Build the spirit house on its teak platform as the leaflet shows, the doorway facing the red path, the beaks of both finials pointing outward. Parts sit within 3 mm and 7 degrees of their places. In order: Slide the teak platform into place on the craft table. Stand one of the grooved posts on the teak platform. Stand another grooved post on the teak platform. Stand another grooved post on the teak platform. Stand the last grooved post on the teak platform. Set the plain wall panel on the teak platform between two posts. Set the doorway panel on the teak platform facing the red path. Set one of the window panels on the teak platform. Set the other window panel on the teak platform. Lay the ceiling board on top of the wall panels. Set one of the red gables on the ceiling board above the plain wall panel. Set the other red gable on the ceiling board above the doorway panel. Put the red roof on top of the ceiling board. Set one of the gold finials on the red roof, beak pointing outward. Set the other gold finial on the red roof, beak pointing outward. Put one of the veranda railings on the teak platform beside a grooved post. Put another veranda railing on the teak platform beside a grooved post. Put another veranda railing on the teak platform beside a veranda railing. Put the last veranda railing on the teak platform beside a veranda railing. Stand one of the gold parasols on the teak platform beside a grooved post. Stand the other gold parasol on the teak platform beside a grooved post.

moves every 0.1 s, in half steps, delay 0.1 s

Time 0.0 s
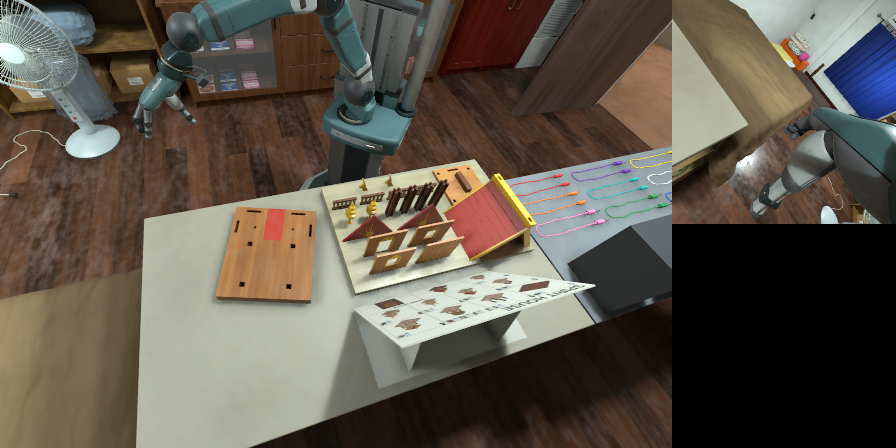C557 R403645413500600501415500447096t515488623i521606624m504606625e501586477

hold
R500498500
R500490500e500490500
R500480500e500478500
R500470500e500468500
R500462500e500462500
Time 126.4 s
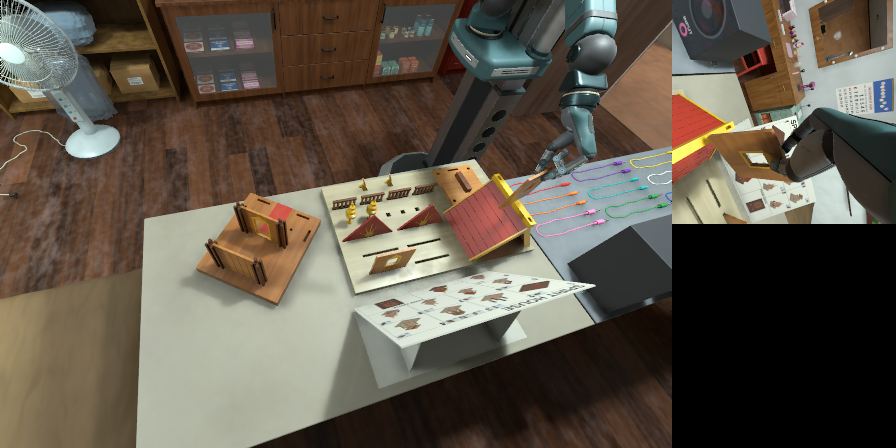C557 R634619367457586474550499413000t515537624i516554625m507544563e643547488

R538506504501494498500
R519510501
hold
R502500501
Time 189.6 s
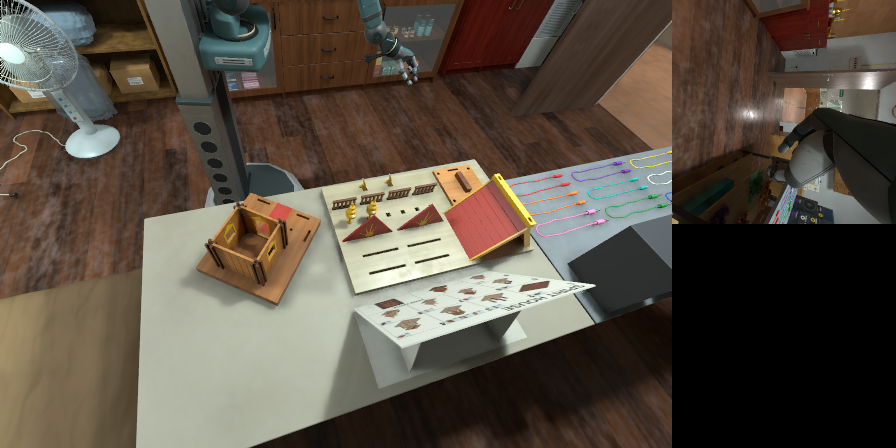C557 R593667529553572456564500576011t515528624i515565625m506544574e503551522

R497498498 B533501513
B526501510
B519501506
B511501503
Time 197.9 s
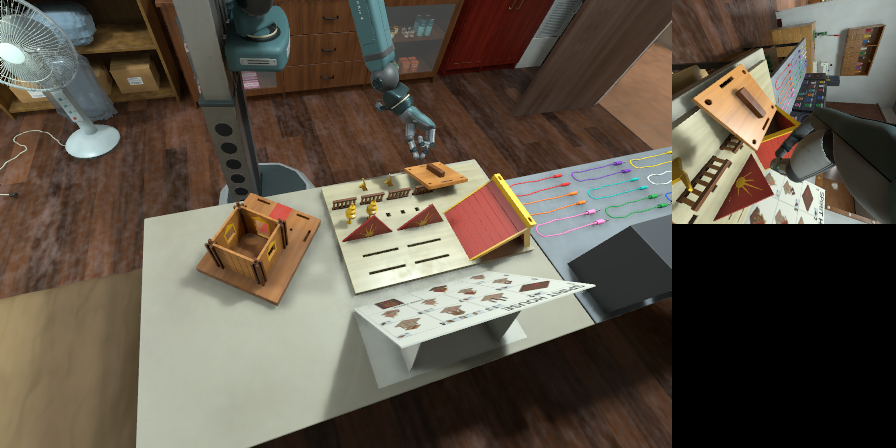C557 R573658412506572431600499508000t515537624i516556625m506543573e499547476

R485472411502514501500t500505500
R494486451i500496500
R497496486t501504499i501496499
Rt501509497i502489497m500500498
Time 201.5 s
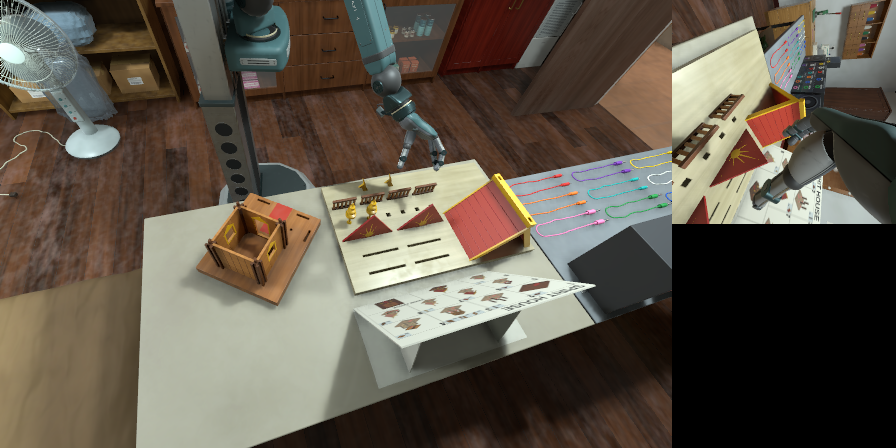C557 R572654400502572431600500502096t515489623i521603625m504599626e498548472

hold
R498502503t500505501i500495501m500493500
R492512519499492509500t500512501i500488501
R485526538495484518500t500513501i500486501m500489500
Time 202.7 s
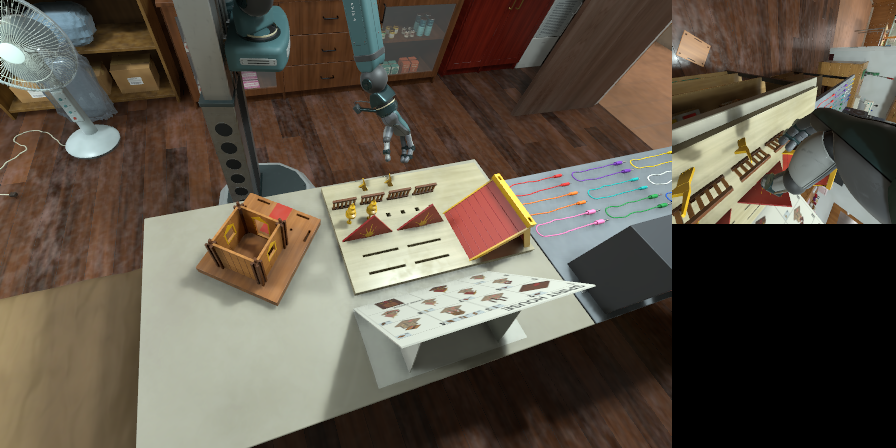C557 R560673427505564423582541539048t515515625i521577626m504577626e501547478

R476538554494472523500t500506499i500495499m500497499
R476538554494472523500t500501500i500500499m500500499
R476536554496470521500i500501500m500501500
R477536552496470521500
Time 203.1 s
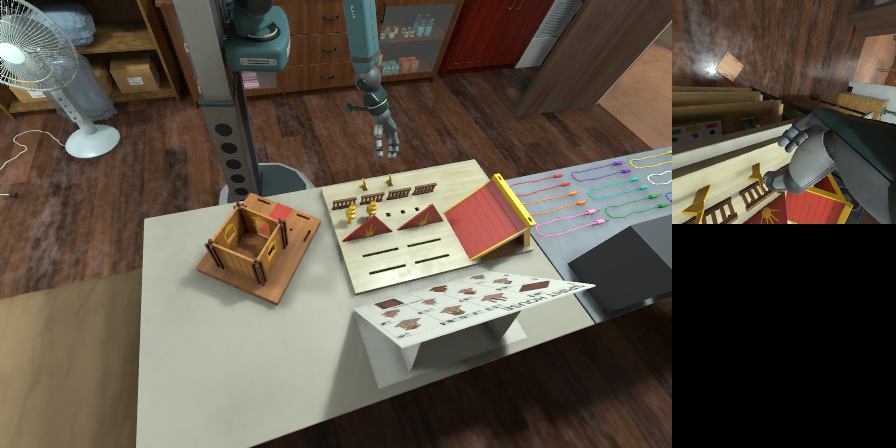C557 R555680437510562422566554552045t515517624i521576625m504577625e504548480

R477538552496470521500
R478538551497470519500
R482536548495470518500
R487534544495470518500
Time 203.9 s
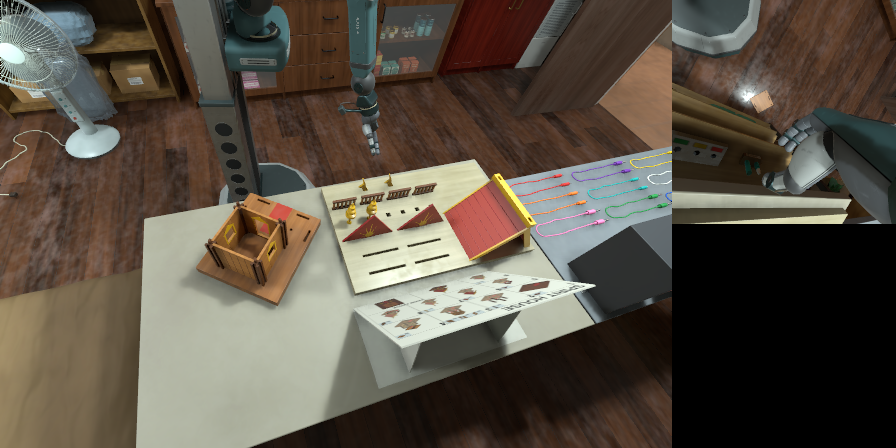C557 R552697456530563429515571569046t515516625i521577625m504578626e513556484

R521536526498468518500
R525536524499468516500
R527536520499468516500
R528534519499468516500
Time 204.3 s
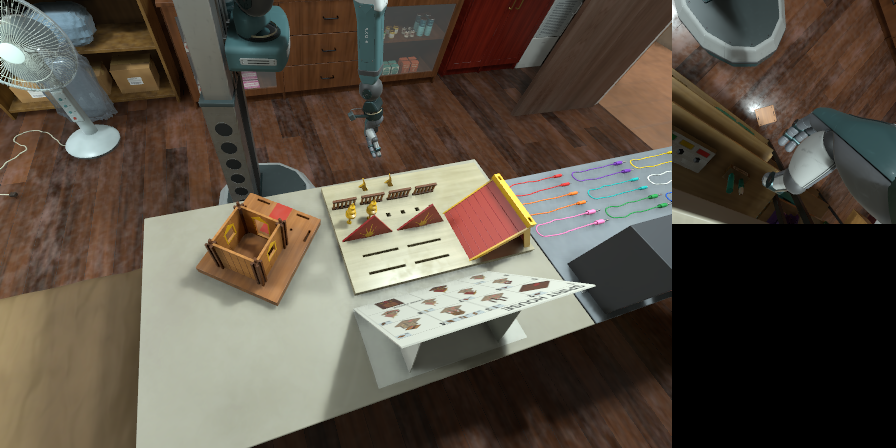C557 R557704461538566435492572569046t515516625i521577625m504578626e519564486

R530534520499468516500
R530536520500468514500
R530536520500468514500
R531536518500466514500
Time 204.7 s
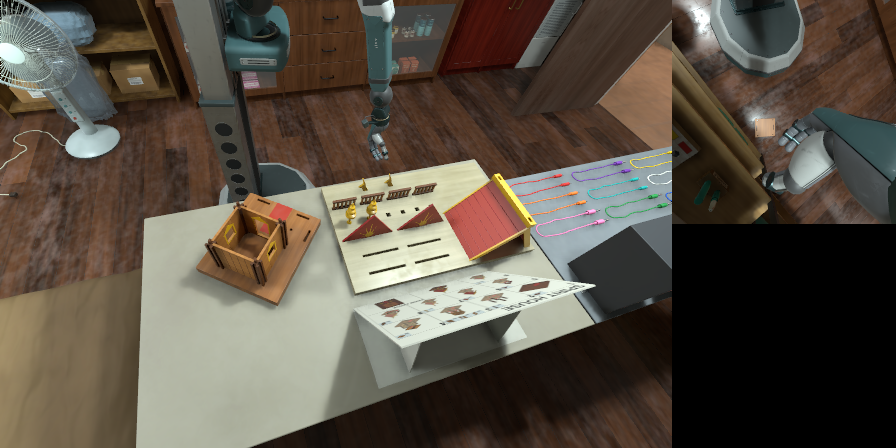C557 R565713466545571447464569562046t515516625i521577625m504578626e523572488

R531536518502466516500
R529536517502468516500
R531536518503468514500
R531536518503466514500
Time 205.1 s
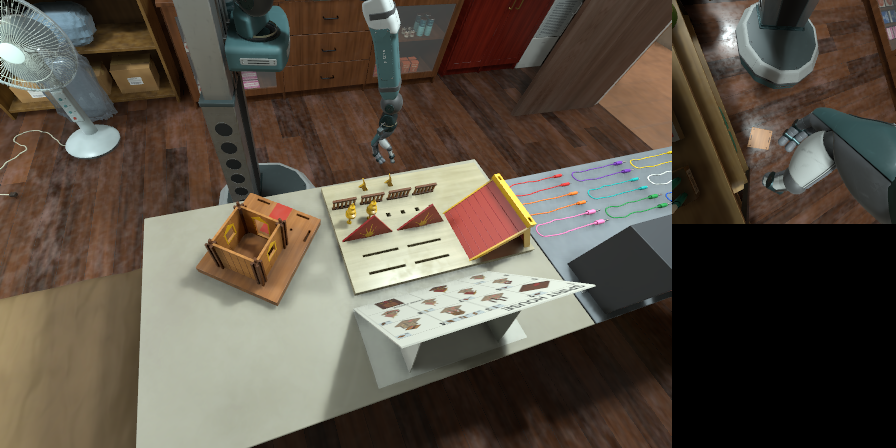C557 R571721470548577458444564553046t515516625i521577625m504578626e528582490

R531538518504466515500
R532536517504468515500
R529532514504472512500
R523528513503476509500
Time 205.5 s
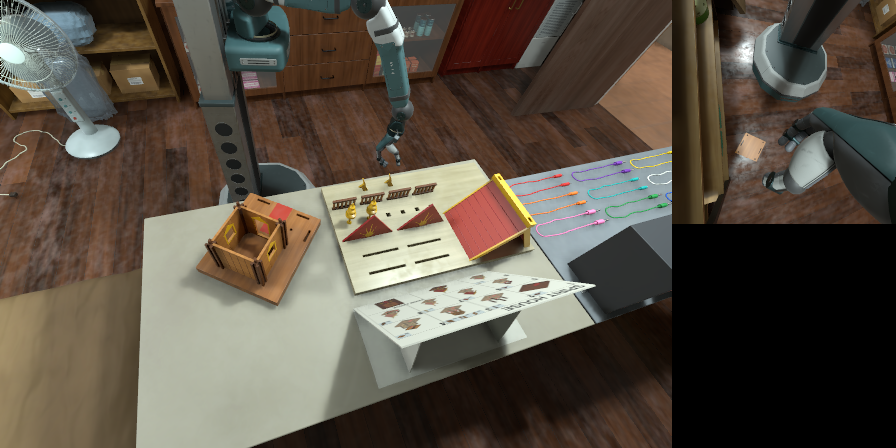C557 R578729474548584474425554538046t515516625i521577625m504578626e530594493

R512516508502486504500
hold
hold
R500500500
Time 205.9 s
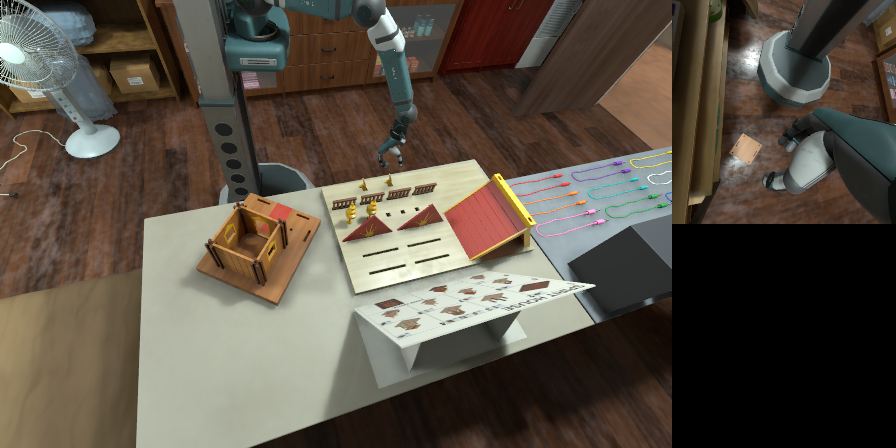C557 R579731475548585476423553535046t515516625i521577625m504578626e531597493

hold
R500502500
R500506500e500508500
R500516500e500516500
R500524500e500526500
R500532500e501534498
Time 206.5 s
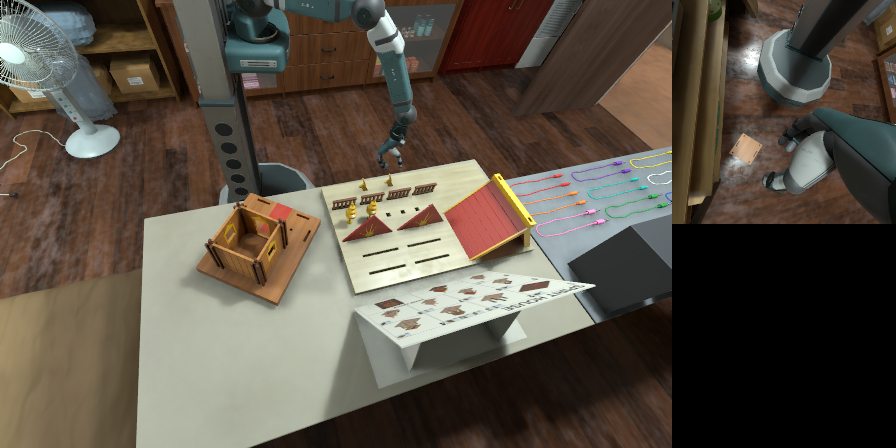C557 R579734475548585476423553535046t515516625i521577625m504578626e531601493

R500540500e500540500
R500546500e500548500
R500554500e500554500
R500554500e500554500
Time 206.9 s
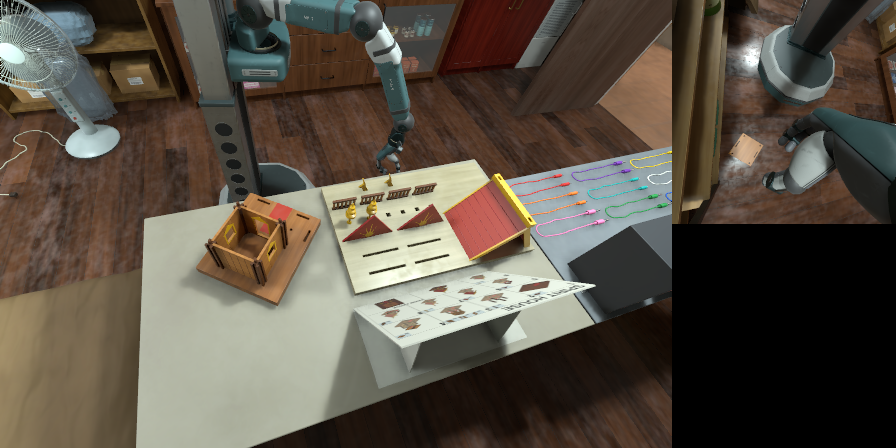C557 R579745475548585476423553535046t515516625i521577625m504578626e531611493

R500550500e500550500
R500542500e500544500
R500540500e500542500
R500544500e500546500
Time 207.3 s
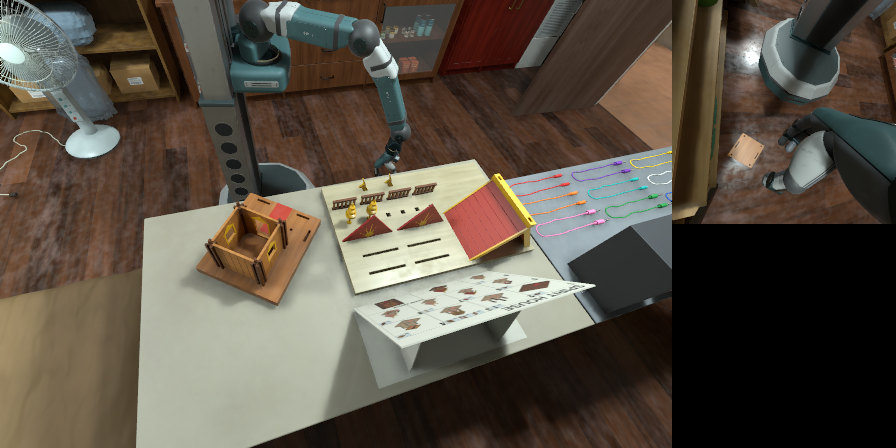C557 R579754475548585476423553535046t515516625i521577625m504578626e531621493

R500546500e500548500
R500546500e500546500
R500544500e500544500
R500542500e500542500
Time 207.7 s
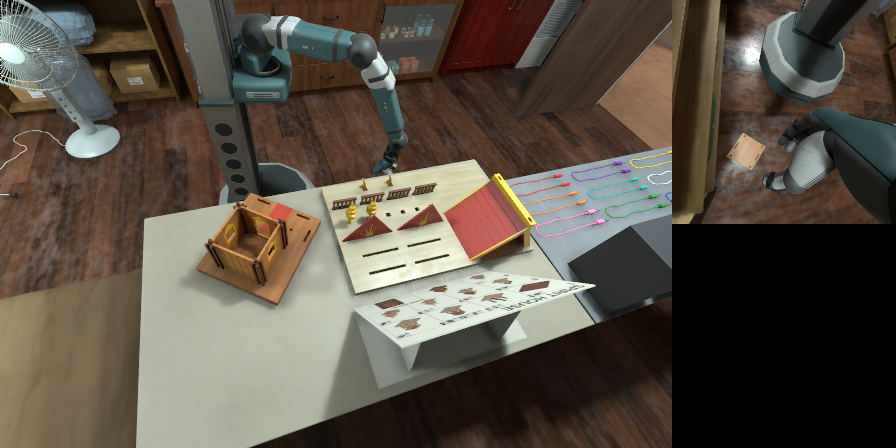C557 R579765475548585476423553535046t515516625i521577625m504578626e531632493

R500538500e500538500
R500536500e500536500
R500534500e500534500
R500530500e499530502
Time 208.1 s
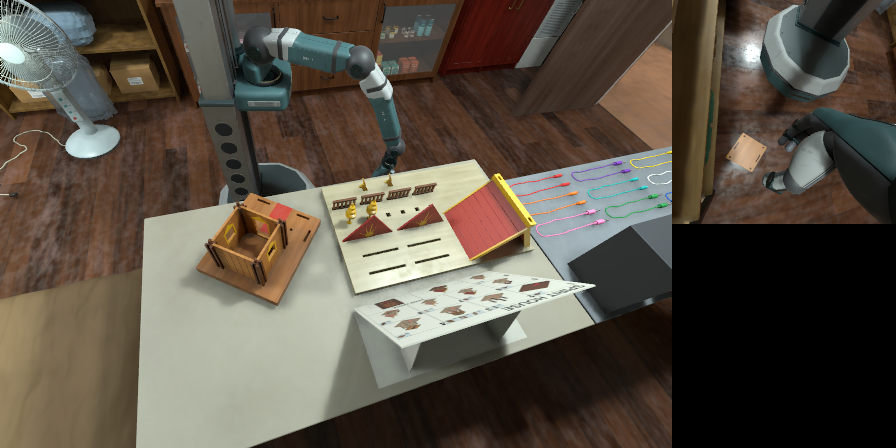C557 R579773475548585476423553535046t515516625i521577625m504578626e531640493

R500534500e500536500
R500542500e500544500
R500544500e500544500
R500542500e500542500
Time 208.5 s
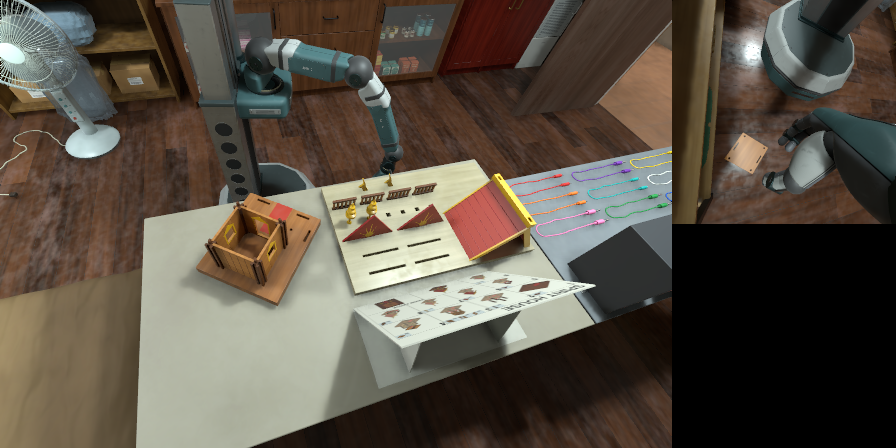C557 R579782475548585476423553535046t515516625i521577625m504578626e531649493

R500540500e500542500
R500540500e500542500
R500544500e500544500
R498544499e500544500
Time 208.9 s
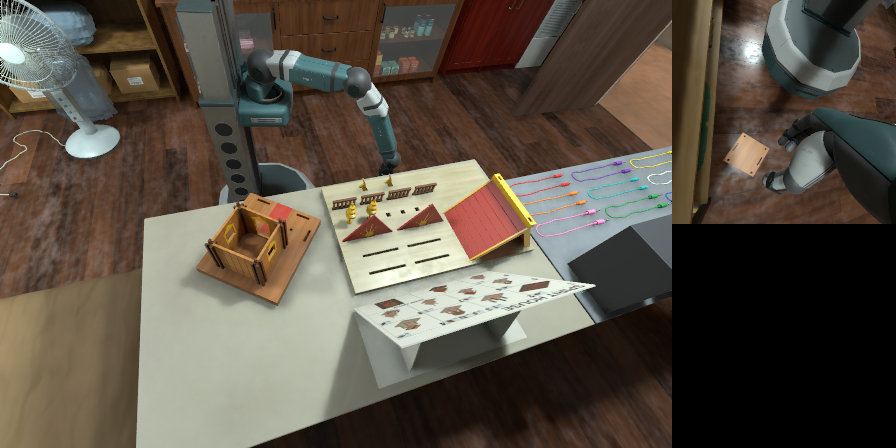C557 R579791475548585476423553535046t515516625i521577625m504578626e531658493

R498542499e500542500
R500536500e500536500
R500530500e499530502
R500520500e500522500
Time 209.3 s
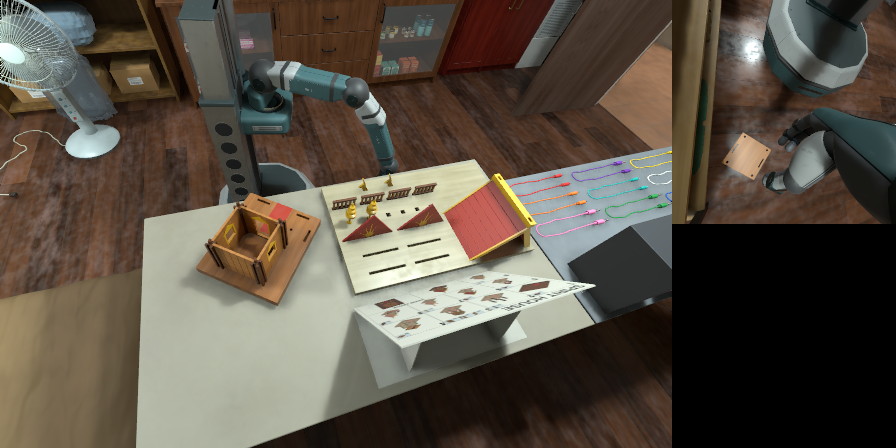C557 R579799475548585476423553535046t515516625i521577625m504578626e531666493

R500512500
hold
hold
hold
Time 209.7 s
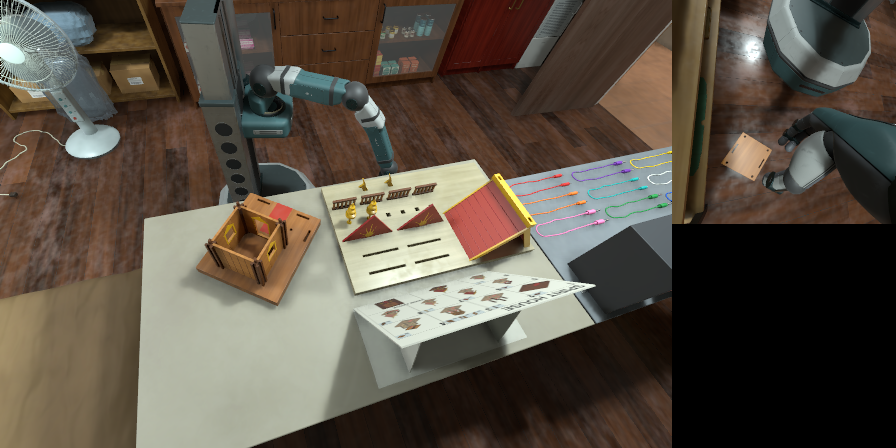C557 R579801475548585476423553535046t515516625i521577625m504578626e531667493

hold
Re500502500
R500506500e500508500
R499516502e500516500
R500524500e500524500
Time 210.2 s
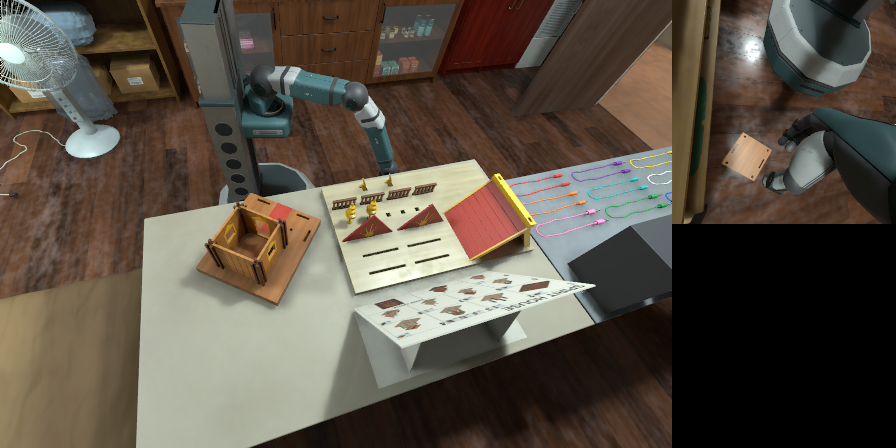C557 R579803475548585476423553535046t515516625i521577625m504578626e531669493

R500530500e500532500
R500540500e500540500
R500546500e500548500
R500552500e500552500
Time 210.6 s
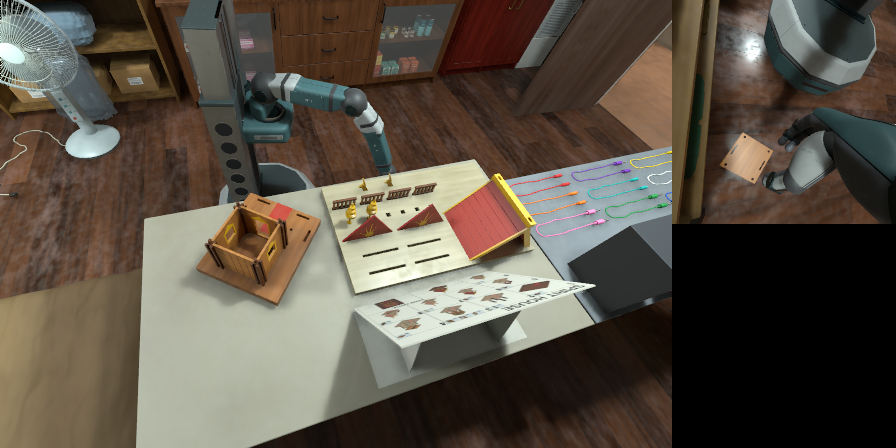C557 R579811475548585476423553535046t515516625i521577625m504578626e531678493

R500556500e500556500
R500552500e500552500
R500544500e500546500
R500544500e500546500
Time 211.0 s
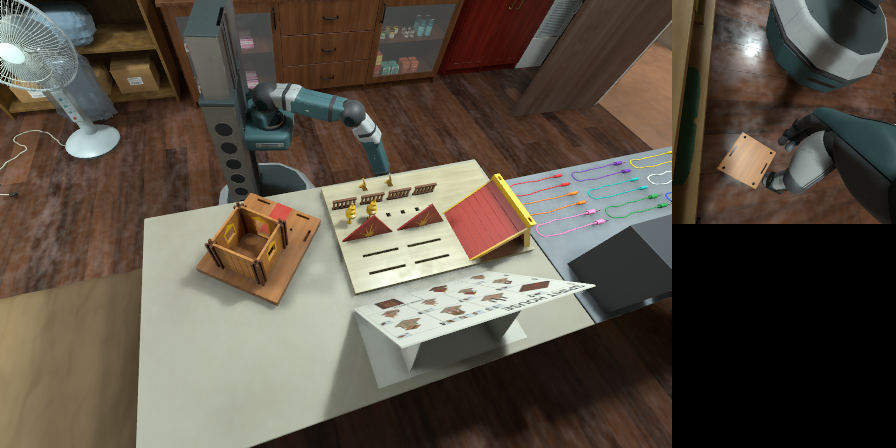C557 R579821475548585476423553535046t515516625i521577625m504578626e531689493

R500546500e500546500
R500546500e500546500
R500544500e500544500
R500540500e500542500
